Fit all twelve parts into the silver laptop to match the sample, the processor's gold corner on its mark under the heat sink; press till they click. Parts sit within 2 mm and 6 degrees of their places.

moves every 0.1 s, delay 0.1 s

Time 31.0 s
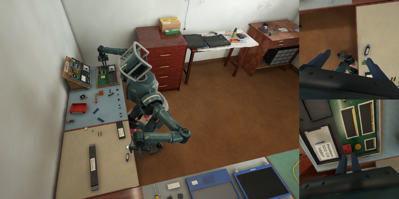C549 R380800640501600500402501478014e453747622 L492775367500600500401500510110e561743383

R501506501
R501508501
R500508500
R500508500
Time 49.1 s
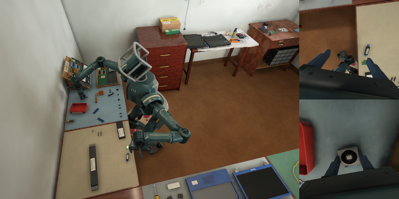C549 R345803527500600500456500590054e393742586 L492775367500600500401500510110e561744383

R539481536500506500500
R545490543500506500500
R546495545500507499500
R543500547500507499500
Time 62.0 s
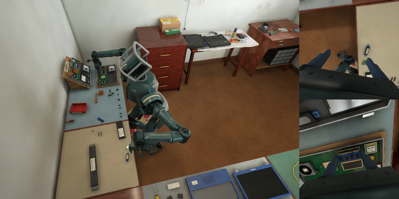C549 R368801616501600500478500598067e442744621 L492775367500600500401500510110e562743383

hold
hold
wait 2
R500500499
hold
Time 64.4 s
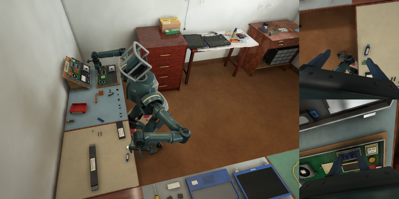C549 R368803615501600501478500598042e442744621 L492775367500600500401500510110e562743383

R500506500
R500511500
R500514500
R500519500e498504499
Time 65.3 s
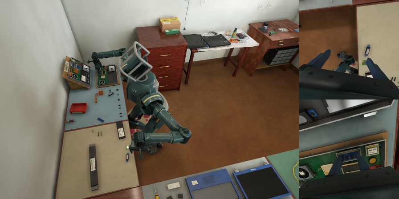C549 R368804615500600501478499598042e442744621 L492776367500600501401500510110e562743383

R501489498500499499538
R503480485500498501500
R506478469500497501500
R509486454500494501500e501501500
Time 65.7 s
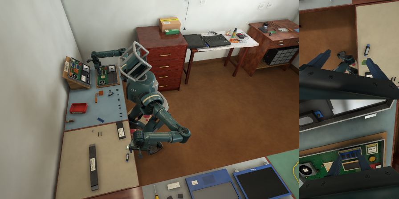C549 R368798611500600501476499597055e443744621 L492775367500600500401500510110e562743383

R510494444500492500500e496503499
R512498440500491500500
R512500439499491500500
R512500438499491499500
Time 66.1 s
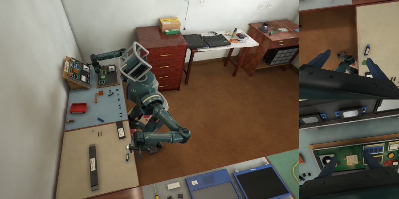C549 R373796587499600501465499594080e440744620 L492775367500600500401500510110e561743383

R512500438500492499500
R512500438500492500500
R512500439499491500500
R512500439499491499500
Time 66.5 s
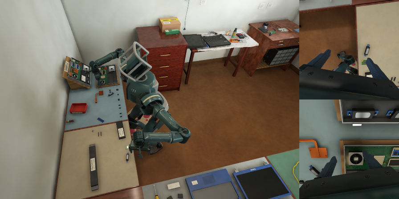C549 R379796560499600501454499589080e427742615 L492775367500600500401500510110e561743383

R512501438499491499500
R512500439500491500500
R512500439500491500500e454495464 Le500500499
R512501440499492500500e456493458
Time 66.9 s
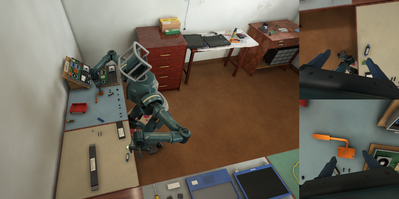C549 R384796534500600501442499581080e407741602 L492775367500600500401500510110e561743383

R511500439499492500500e457494451
R512500439500491500500e460497446
R512500439500491500500e465497442
R512500439499491500500e472497441
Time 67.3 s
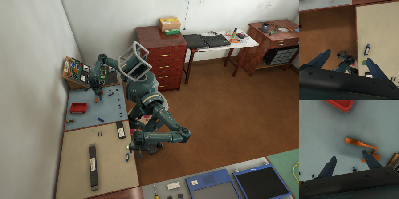C549 R390796508500600501432499573080e390739579 L492775367500600500401500510110e561743383

R512500439499491499500e478497439 Le499500501
R512500439499492499500
R512501438499492500500
R512505439500491500500
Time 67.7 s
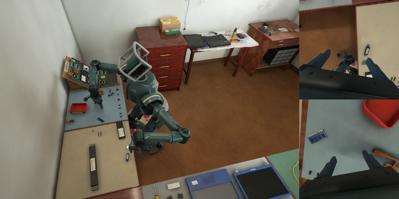C549 R395796481501600501423500564080e382739551 L492775367500600500401500510110e561743383

R511508442500491500500
R508514455499493501500
R505519471499496501500
R502514486499498500500
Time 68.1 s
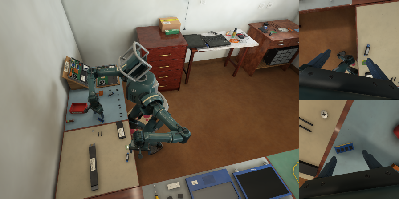C549 R400801459500600501416499555080e383742531 L492775367500600500401500510110e561743383

hold
hold
hold
hold
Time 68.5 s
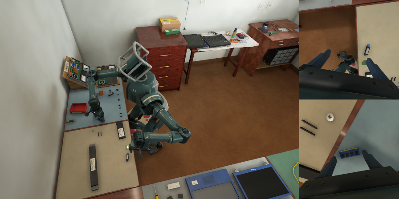C549 R400803457500600500416500554080e383743530 L492775367500600500401500510110e561743383

hold
R500500501
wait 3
R500508500
R500516500
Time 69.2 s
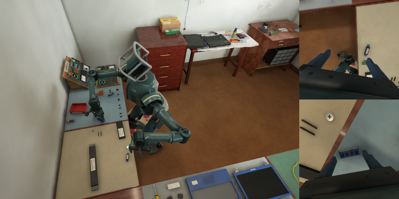C549 R400804457500600500416500554080e383743530 L492775367500600500401500510110e561743383

R500516500
R500510500
hold
R499502500
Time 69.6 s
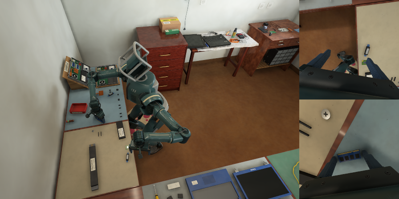C549 R400809457500600500416500554080e383745530 L492775367500600500401500510110e561743383

R499502500500500500485
hold
hold
hold
hold
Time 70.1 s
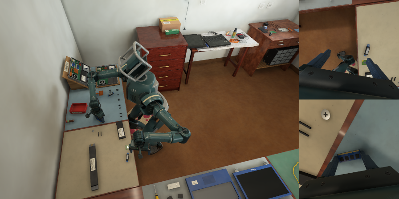C549 R400809457500600500416500554067e383745530 L492775367500600500401500510110e561743383

hold
R499484507500501500500
R498468517500502500500
R495468535500505500500
R493480552500508500500e498485552
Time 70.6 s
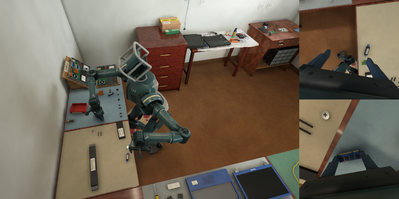C549 R399800462500600500417500556067e382741538 L492775367500600500401500510110e561743383

R492489562500509500500e502491563 Le501500501
R493495564500509500500e508498565
R493499564501509500500e513502566 Le500497501
R492501565501509499500e521501568
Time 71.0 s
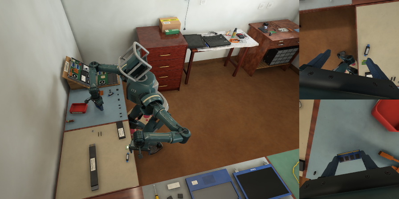C549 R396796488500600500425500567067e385739566 L492775367500600501401500510110e561744383

R492500565500509499500 Le501497500
R493501565501509500500
R492499564501508500500
R492501564501508500500
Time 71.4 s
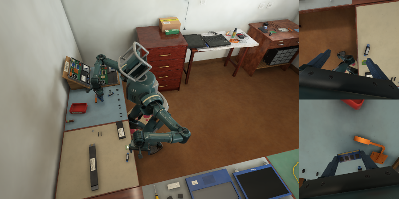C549 R392796516500600500435500576067e400740595 L492775367500600501401500510110e561743383

R492500564501509500500
R493500564501509500500
R492500564500509500500
R492500564500509500500
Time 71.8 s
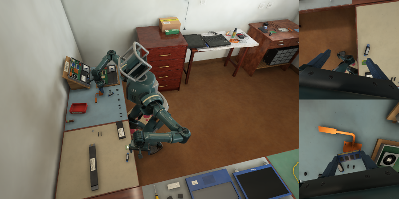C549 R389796544500600500445500584067e423742614 L492775367500600501401500510110e561743383

R492500563501509500500
R492500563501509500500e544506513
R492500564501509500500e538507509
R492500563500509500500e534504507
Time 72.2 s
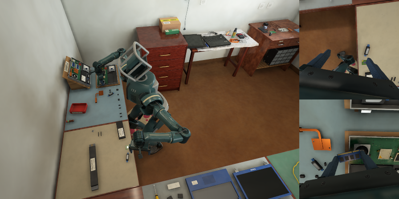C549 R385796571500600500457500590067e444745621 L492775367500600501401500510110e562743383

R492500564500508500500e527502504
R492501563501508500500e519503502
R492502563501509500500
R492505561501509500500
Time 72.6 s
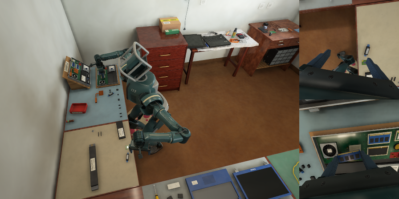C549 R381796599501600500469500595067e453745622 L492775367500600500401500510110e561743383

R494511548501507500500
R495515533501505501500
R497511516
R498504505
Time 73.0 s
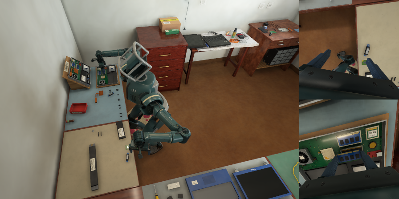C549 R379801618500600500478500598067e454745622 L492775367500600500401500510110e562743383

R499500500500500500500
hold
hold
R500502499e501503500
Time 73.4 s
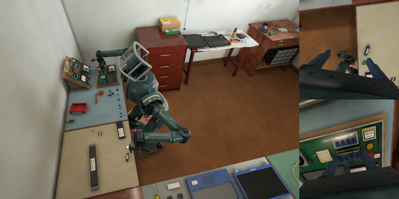C549 R379801618500600500478500598067e454745622 L492775367500600500401500510110e562743383

R500505499e501503500
R500507500e500501500
R500507500500500500506e500500500
R500505500e500500500
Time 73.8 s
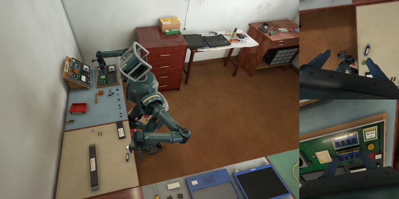C549 R379803618500600500478500598068e454745622 L492775367500600500401500510110e561744383

Re500500500
hold
hold
R500497500
R500494500500500500469
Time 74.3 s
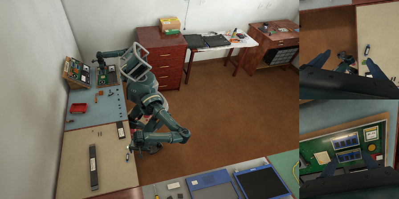C549 R379804618500600500478500598073e454745622 L492775367500600500401500510110e561744383

hold
hold
hold
hold
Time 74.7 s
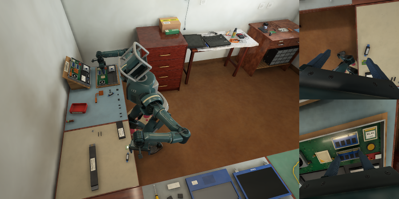C549 R379803618500600500478500598047e454745622 L492775367500600500401500510110e561744383

hold
hold
R500505500
R500511500
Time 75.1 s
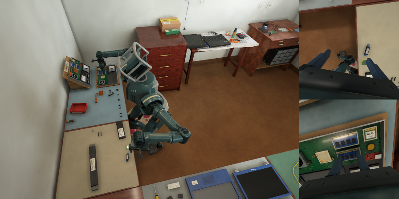C549 R379803618500600500478500598042e454745622 L492775367500600500401500510110e561744383

R500514500
R500518500
R500519500
hold
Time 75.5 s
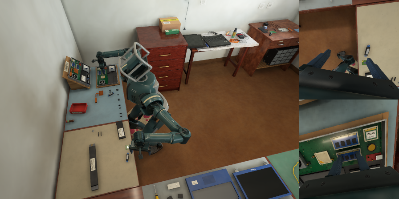C549 R379804618499600501479499598042e454745622 L492776367500600501401500510110e561744383

hold
R500503500e501503500
R500489498500500499490e502502500
R501480485e501501500
R502478469500500502500e500499500
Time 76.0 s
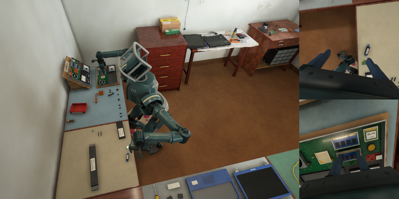C549 R379801617501600500479500598033e454745622 L492775367500600500401500510110e561743383

R501487453e496498500
R502494443500500500500e489499499
R503497438e482500498
R503499438e477499497
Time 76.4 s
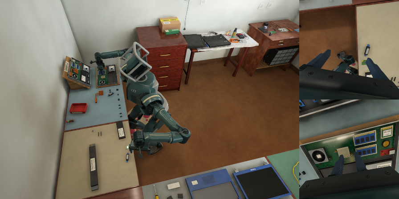C549 R380796596499600501478499598032e449745622 L492775367500600500401500510110e561743383

R503501438
R503500438
R503500438
R502500438
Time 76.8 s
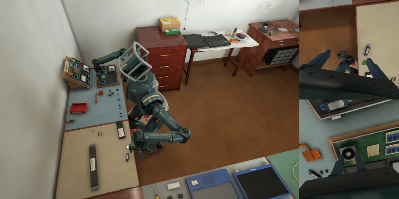C549 R382796569499600501478499598032e435743619 L492775367500600500401500510110e561743383

R502500438
R503500438
R503500438
R503501438e449495462 Le500500499
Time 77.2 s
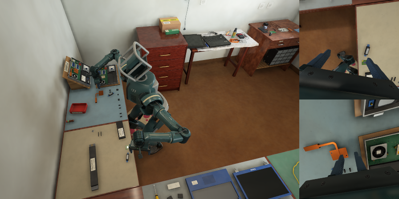C549 R383796542499600501478499598032e413742607 L492775367500600500401500510110e561743383

R503501438e452493455
R502500438
R502500438
R503500438
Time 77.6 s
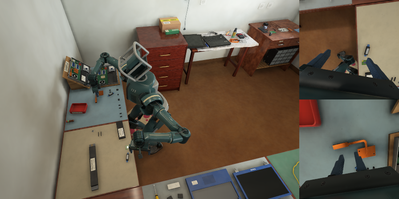C549 R384796515499600501478499598032e393740586 L492775367500600500401500510110e561744383

R503500438
R503500438499500499500
R503500438e483497438
R503500437e489495438
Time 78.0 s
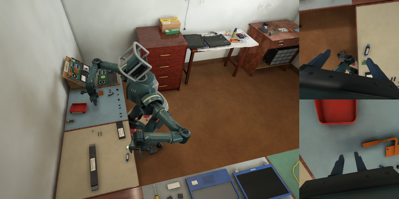C549 R386796488500600501479499598032e383739559 L492775367500600500401500510110e561743383

R503500437 Le500501500
R502500438
R502499438
R503502439
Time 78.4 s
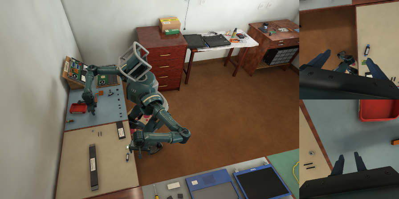C549 R387796461500600501479499598032e383738532 L492775367500600500401500510110e561743383

R502504438
R502508441
R501514455
R500519471
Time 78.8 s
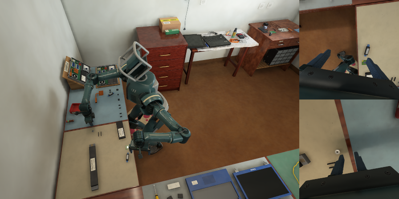C549 R389799435500600501479499598032e391741508 L492775367500600500401500510110e561743383

R498514486
hold
hold
hold
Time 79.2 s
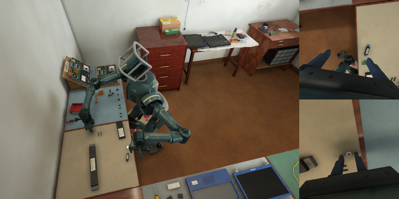C549 R389803430500600500479500598032e393743505 L492775367500600500401500510110e561743383

R501508500
R503515499
R503515499
R501509499
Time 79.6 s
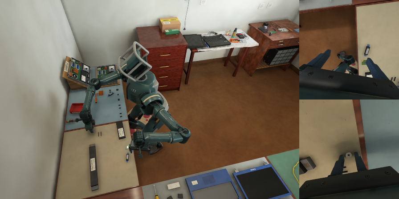C549 R390807430500600500478500598032e393745504 L492775367500600500401500510110e561743383

R500505500
hold
R499501500500500500485
hold
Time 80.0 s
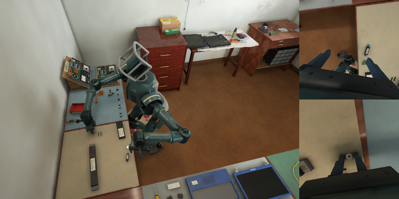C549 R390809430500600500479500598032e393745504 L492775367500600500401500510110e561743383

R500501500
hold
hold
hold
R499484507500499500500
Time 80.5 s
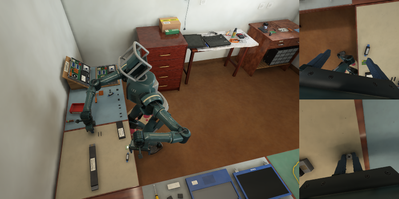C549 R390809430500600500478500598019e393745504 L492775367500600500401500510110e561743383

R498468517500497500500
R497468536500495500500
R496479553500492500500
R495489562500491500500
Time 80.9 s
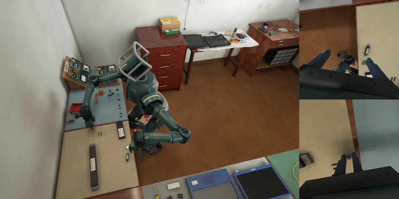C549 R389798441499600500473500596019e386739519 L492775367500600501401500510110e561743383

R495496565500490499500
R495499566501490499500
R495500566501490500500
R495500565501491500500
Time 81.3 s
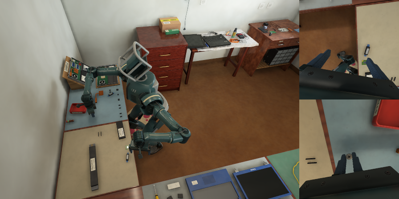C549 R386796468500600500459500591019e382738547 L492775367500600501401500510110e561743383

R495500566501491499500
R495500565501490499500
R495501565500490500500
R495501565500490500500
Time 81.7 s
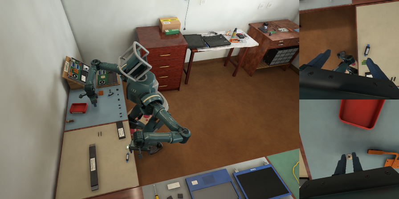C549 R384796496500600500447500585019e388740575 L492775367500600501401500510110e561743383

R495501565501490499500
R495500565501491499500
R496500565501491500500
R496500565501490500500
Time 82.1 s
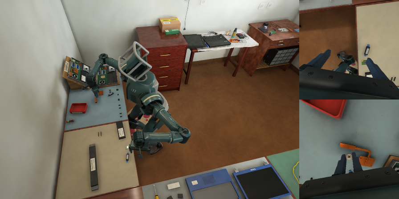C549 R382796524500600500435500576019e404741600 L492775367500600501401500510110e561743383

R495500564500490500500
R495500564500491500500
R495500565501491500500
R495500565501490500500e545506521 Le500500501
